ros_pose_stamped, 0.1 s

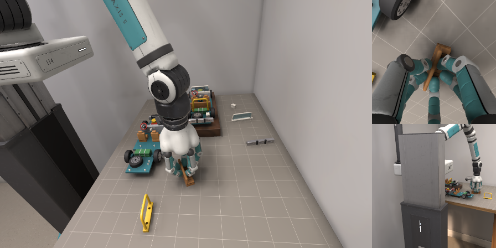R 522 -214 32, 0 0 -100, 95 -31 0, 21, tips 0 -18 147, 17 -5 147, 11 15 146, -11 15 147, -18 -6 147. Base. Camera 571 -560 406, -6 84 -55, 99 0 -11
pose: {position: {x: 0.5222, y: -0.2137, z: 0.0322}, orientation: {x: 0.810, y: 0.586, z: 0.000, w: 0.002}}
gripper: {position: 0.0208}
thumb: {thumb_x: 0.0000, thumb_y: -0.0182, thumb_z: 0.1467}
index: {index_x: 0.0174, index_y: -0.0048, index_z: 0.1472}
middle: {middle_x: 0.0108, middle_y: 0.0147, middle_z: 0.1464}
ring: {ring_x: -0.0106, ring_y: 0.0154, ring_z: 0.1467}
little: {little_x: -0.0177, little_y: -0.0058, little_z: 0.1468}
base: {forward: 0.0000, left: 0.0000, turn_left: 0.000}

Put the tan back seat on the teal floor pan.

pose: {position: {x: 0.5221, y: -0.2141, z: 0.0333}, orientation: {x: 0.810, y: 0.586, z: 0.000, w: 0.002}}
gripper: {position: 0.0146}
thumb: {thumb_x: 0.0000, thumb_y: -0.0152, thumb_z: 0.1447}
index: {index_x: 0.0124, index_y: -0.0038, index_z: 0.1442}
middle: {middle_x: 0.0078, middle_y: 0.0117, middle_z: 0.1444}
ring: {ring_x: -0.0086, ring_y: 0.0114, ring_z: 0.1447}
little: {little_x: -0.0145, little_y: -0.0051, little_z: 0.1450}
